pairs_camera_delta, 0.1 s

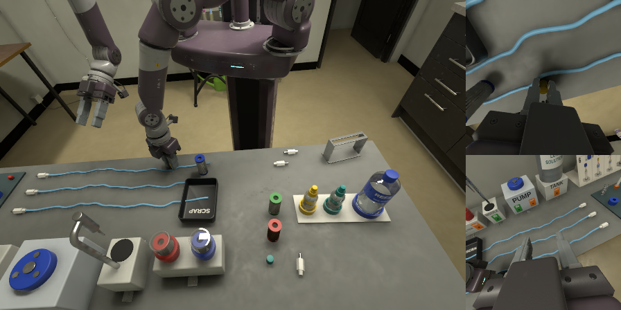R -439 -100 657, -19 98 -11, -96 -16 24, 47. L -216 30 761, 7 65 75, -87 -33 36, 17. Base. Camera 596, -7 -66 -75

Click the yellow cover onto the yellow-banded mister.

R: position x=+0 y=+0 z=+0 | L: position x=+2 y=-10 z=-14 rotation rx=+0.0 ry=-0.5 rz=-0.6 grip=-17 | base forward=+0 left=+0 turn_left=+0.0
